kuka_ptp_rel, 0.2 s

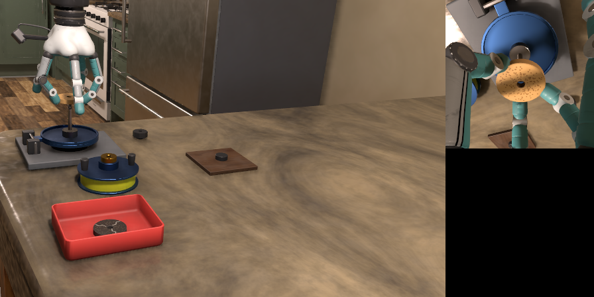R joints -17 30 119 0 31 19, 494 133 127, 0 0 -100, 100 -4 0, 44, tips 0 -30 145, 89 -29 145, 18 25 145, -17 24 146, -96 -32 143. Torso joints 865. Base. Camera -59 -788 421, 71 62 -34, 68 -72 10

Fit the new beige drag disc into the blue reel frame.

PTP_REL {A1 0.14, A2 0.27, A3 -0.03, A4 0.01, A5 -0.24, A6 -0.14}
GRIP(29.1)
